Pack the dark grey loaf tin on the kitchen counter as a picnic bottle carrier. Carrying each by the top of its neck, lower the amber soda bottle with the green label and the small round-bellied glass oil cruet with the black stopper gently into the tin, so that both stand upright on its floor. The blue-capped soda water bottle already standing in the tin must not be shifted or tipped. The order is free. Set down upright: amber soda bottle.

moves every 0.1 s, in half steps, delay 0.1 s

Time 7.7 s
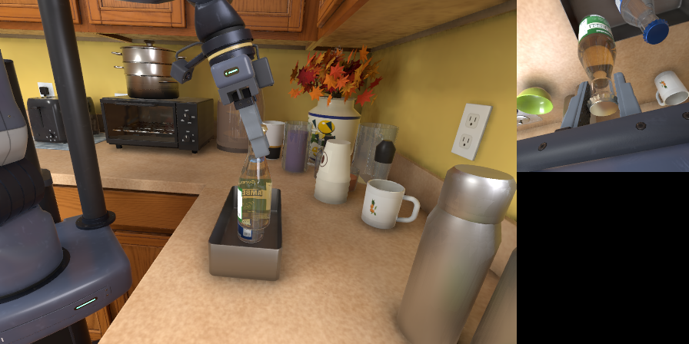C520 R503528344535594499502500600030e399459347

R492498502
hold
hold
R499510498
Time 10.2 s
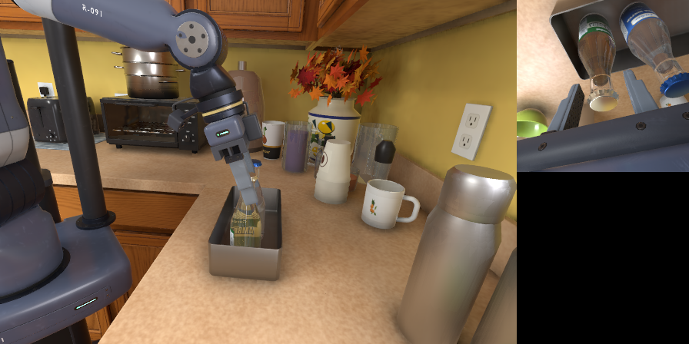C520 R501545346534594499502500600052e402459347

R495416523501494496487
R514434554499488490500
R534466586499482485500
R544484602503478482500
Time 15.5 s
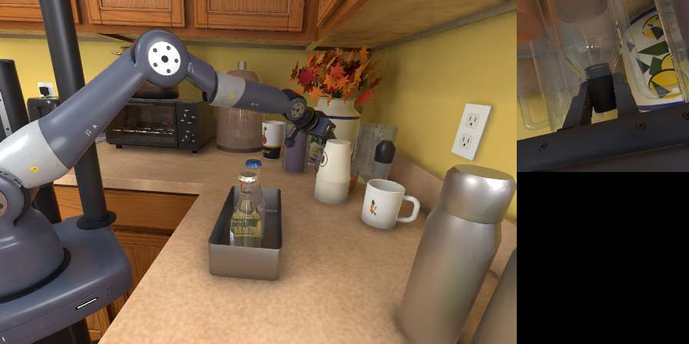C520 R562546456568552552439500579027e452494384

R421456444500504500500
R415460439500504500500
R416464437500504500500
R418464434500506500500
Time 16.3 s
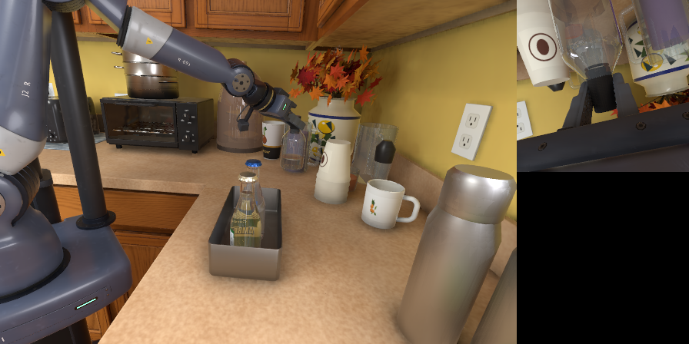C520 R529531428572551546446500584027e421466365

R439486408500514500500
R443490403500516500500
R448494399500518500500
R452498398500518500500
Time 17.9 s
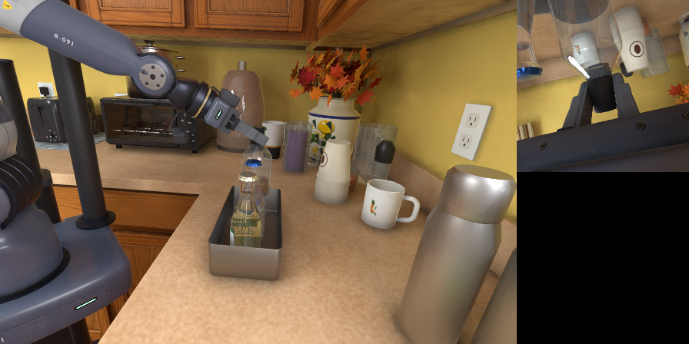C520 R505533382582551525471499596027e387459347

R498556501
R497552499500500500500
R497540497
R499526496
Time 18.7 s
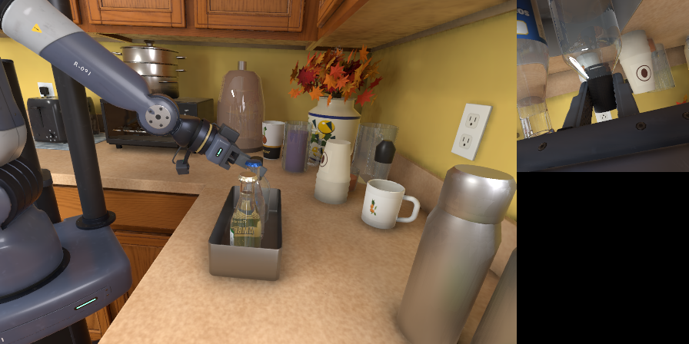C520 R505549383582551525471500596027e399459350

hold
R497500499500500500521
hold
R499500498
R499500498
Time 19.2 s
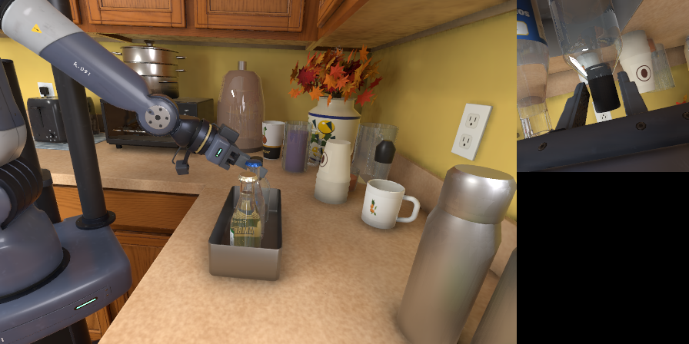C520 R505549383582551525471500596043e399459350

hold
hold
R495492497
R491478497
R481456494
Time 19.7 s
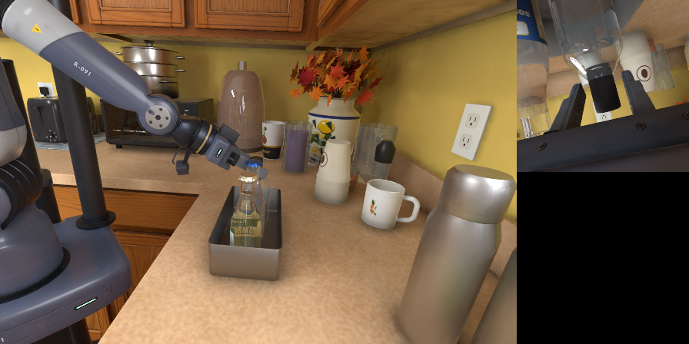C520 R505548382582551525471500596048e398459350

R474436492
R467424490498500507500
R465424488495500516500
R463432489493500523540
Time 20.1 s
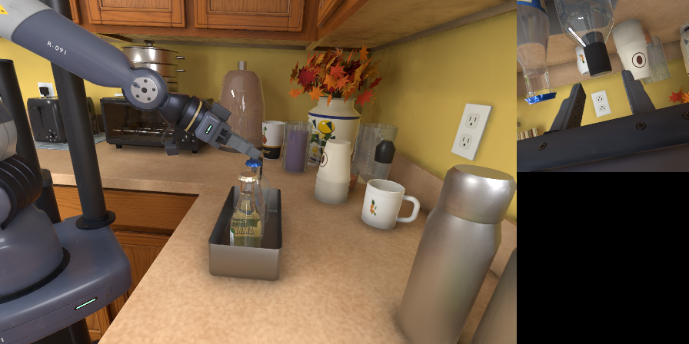C520 R500536381581553525471500596048e384459346

R467446490492500526540
R474460492493500523540
R481472494495500518540
R488484495497500511540
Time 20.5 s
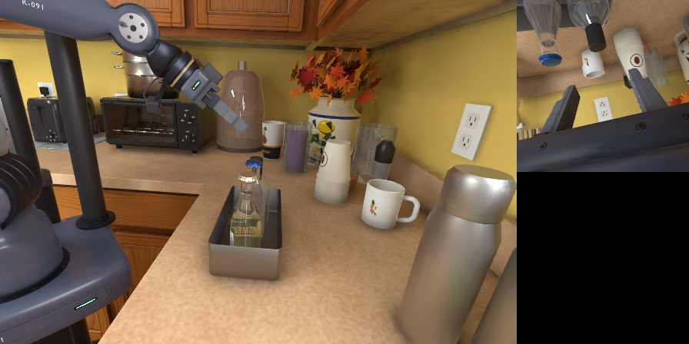C520 R493524379571567521471500596068e374460343

R495494497499500504533
R499498498
hold
hold
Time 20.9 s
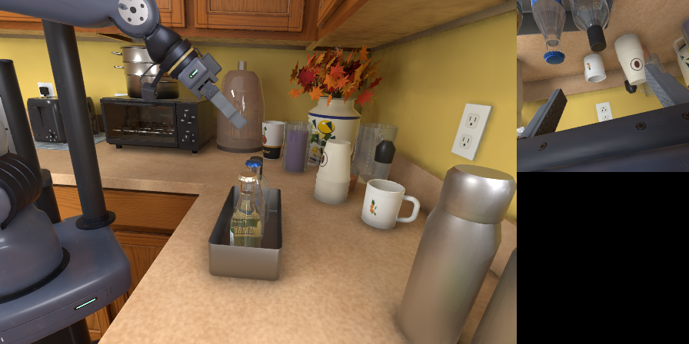C520 R492522379567571520471500596104e373460343

hold
hold
hold
hold
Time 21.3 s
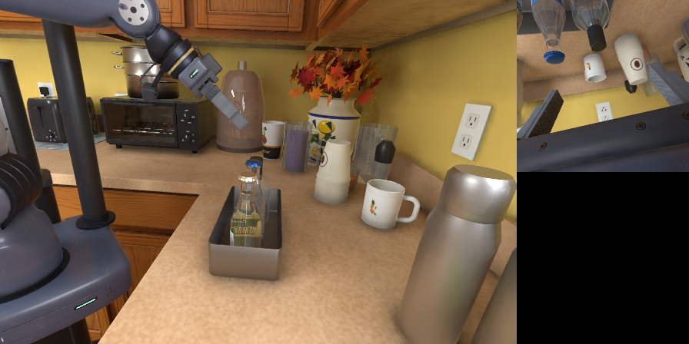C520 R492522379567571520471500596110e373460343

hold
hold
hold
hold
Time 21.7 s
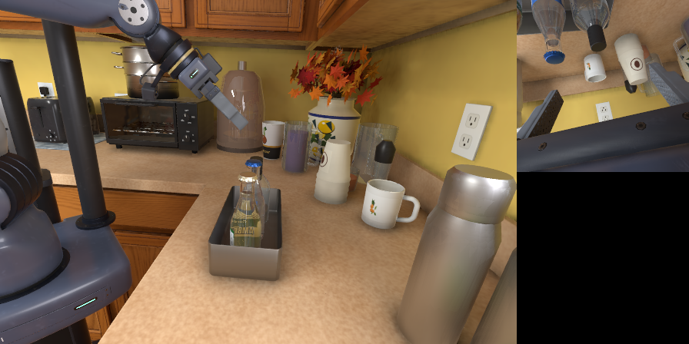C520 R492522379567571520471500596110e373460343

done
